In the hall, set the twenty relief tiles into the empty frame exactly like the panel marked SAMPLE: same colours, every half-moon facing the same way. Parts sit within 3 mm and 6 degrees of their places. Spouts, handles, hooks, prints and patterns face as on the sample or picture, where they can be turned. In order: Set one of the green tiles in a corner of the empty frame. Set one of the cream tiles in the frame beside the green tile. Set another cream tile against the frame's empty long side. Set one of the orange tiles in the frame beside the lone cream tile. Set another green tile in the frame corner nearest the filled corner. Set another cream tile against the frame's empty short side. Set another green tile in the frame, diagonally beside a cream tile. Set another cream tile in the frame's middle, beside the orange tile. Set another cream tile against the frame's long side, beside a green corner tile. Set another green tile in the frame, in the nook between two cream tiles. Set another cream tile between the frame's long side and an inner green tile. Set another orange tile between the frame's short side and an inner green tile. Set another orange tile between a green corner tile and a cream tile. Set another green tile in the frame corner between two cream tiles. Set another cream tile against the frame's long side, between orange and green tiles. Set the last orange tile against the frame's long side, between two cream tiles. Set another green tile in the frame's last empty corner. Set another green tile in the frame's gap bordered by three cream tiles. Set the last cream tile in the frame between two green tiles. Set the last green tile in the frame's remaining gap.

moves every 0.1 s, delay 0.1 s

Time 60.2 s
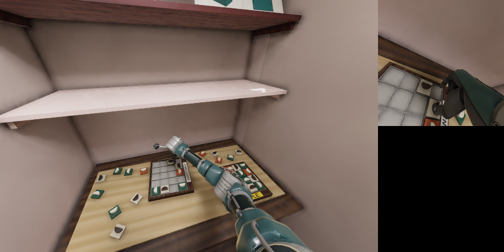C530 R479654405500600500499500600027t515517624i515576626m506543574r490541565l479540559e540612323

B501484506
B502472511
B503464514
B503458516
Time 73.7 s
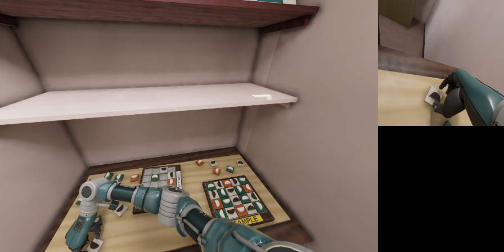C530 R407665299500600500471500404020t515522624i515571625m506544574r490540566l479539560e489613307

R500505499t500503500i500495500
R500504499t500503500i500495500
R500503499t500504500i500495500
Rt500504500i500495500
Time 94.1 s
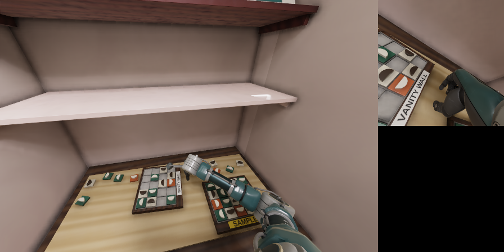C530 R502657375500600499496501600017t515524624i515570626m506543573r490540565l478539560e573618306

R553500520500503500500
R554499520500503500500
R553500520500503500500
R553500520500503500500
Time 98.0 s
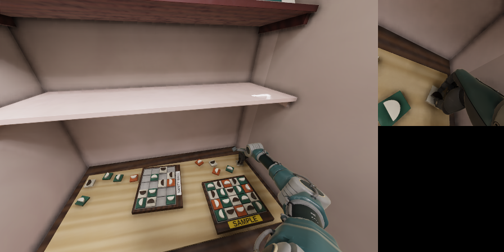C530 R591666412500600500513500599005t515531624i516559626m506543572r490540563l479539557e588600307

R479468493m500500497
R464473489500498500500m500500497r500500497l500500498e512484496
R452482486500497500500
R445492485m500500497r500501497l500500498
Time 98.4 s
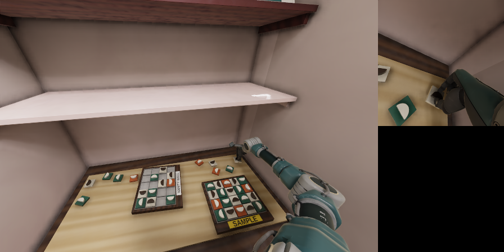C530 R583656411500600500511500599005t515531624i516559626m506544568r490540560l479540554e593594305

R443496486500498500500
R443498487500497500500m500500497l500501498
R443498487500497501500m500500497r499501498
R443498486499497501500
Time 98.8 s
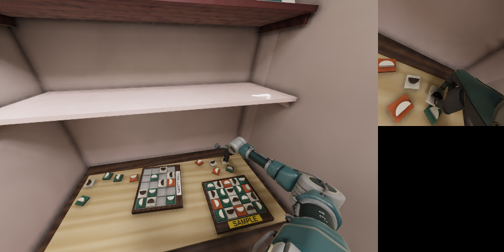C530 R560654405501600500507500600005t515531624i516559626m506544565r491541558l479540552e592596305

R443499485499497500500
R444498486500497500500m500501499r500502499l500501499
R444499486500497500500
R444498487500497500500
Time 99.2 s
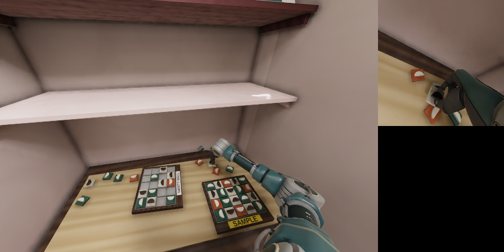C530 R536654400501600500504500600005t515531624i516559626m506544563r490542556l478541551e585604308

R443499487500497500500
R444499486500497500500
R444499486500497501500
R444498486500497500500
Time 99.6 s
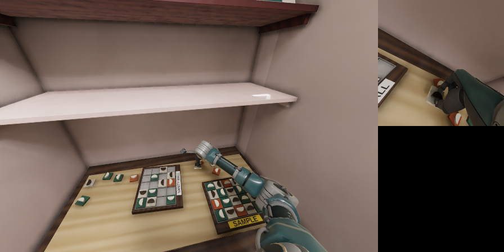C530 R513654394501600499499501600006t515531624i516559626m506545563r490543556l478542551e572612311

R444498486500498500500e462511510
R444498487500498500500
R444499487500497500500
R444499486500497500500
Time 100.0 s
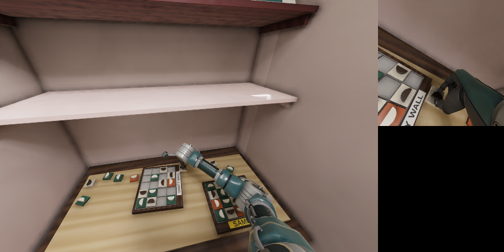C530 R490654389501600499496501600006t515531624i516559626m506545563r490543556l478542551e556618315

R444498486500497500500
R444498486
R444499486501498500500
R444500486501497500500
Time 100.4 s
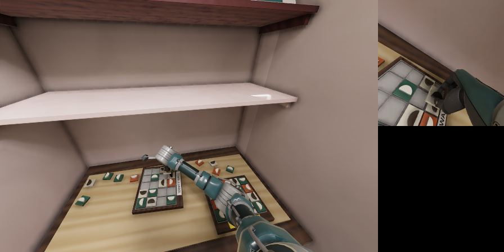C530 R466654384501600499492501600006t515531624i516559626m506545563r490543556l478542551e538621317

R445501487500497500500e456495501
R451505488500498500500
R460509490
R476512493500499501500
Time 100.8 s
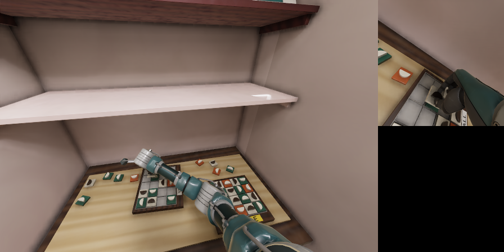C530 R444655379502600499489501599006t515531624i516559626m506545563r490543556l478542551e519619316

R491512496
R500508499
hold
hold
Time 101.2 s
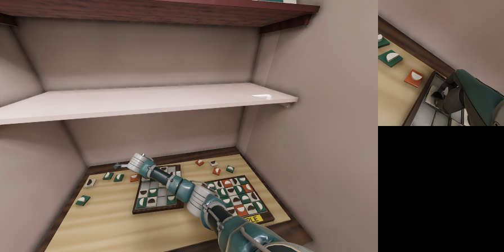C530 R438660377501600499488501599006t515531624i516559626m506545563r490543556l478542551e514620314

hold
hold
hold
R501499500
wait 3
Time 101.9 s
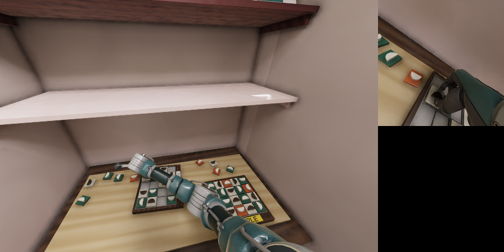C530 R438660378501600499488501599006t515531624i516559626m506545563r490543556l478542551e514620315

R499502499501502500500
R499504499501503500500
R499505498
R500505499
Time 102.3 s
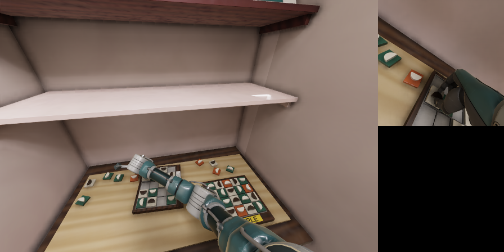C530 R438661378501600500490501600006t515531624i516559626m506545563r490543556l478542551e514620314

R501505499
R500504498t502512496
R500502498
hold
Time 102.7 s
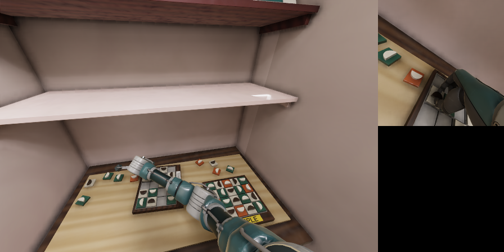C530 R438664378501600500490500600006t515531624i516559626m506545563r490543556l478542551e514621314

hold
R500499499t501506498i501494498
R500498499t500500501i500499500
Rt500499500i500501500
R500496498t500499500i500502500
R500492498t500499499i500502499
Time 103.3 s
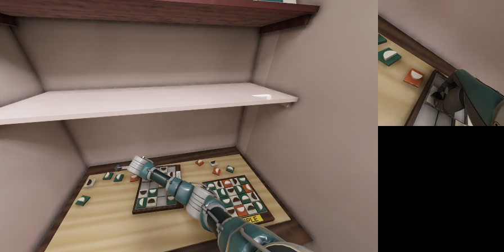C530 R438663378501600500490501600008t515529625i516560626m506545563r490543556l478542551e514621314

R498487499t500498500i499503500
R488484501500498500500t500493500i499509500m500499504r500498504l500499503
R477484502500496500500t500495500
R468489503500493500500t500498500m500499508r500498507l501498506
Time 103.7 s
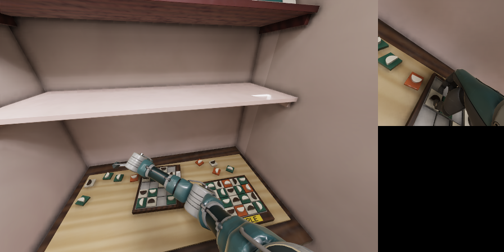C530 R434658378501600499489501599015t515525624i515566626m506544565r490542558l478541552e512619314

R465497503501492501500i500501500r500500504l501499503
R466507503501493501500m500501504r500500504
R471514503501495501500m500500502r500500502l500500502
R482516501501497501500m500500502r500500502
